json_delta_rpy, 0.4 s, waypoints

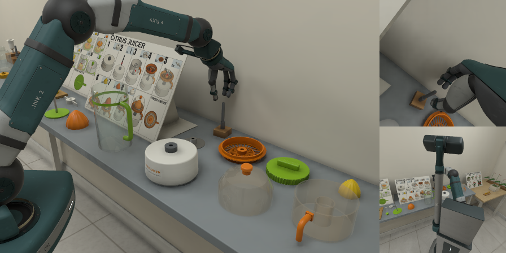R 511 492 993, 0 0 -100, 69 72 0, 33, tips 15 23 124, 24 71 125, 6 72 125. Base. Camera 478 -564 1398, -5 90 -44, 100 6 -1

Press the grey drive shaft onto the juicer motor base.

{"arm": {"position": {"x": 8.6, "y": 7.3, "z": -22.8}, "rotation": {"roll": 0.0, "pitch": -0.1, "yaw": -0.1}, "thumb": {"thumb_x": 0.0, "thumb_y": -0.3, "thumb_z": 0.1}, "index": {"index_x": 0.0, "index_y": 0.2, "index_z": 0.0}, "middle": {"middle_x": 0.0, "middle_y": 0.6, "middle_z": 0.2}}}
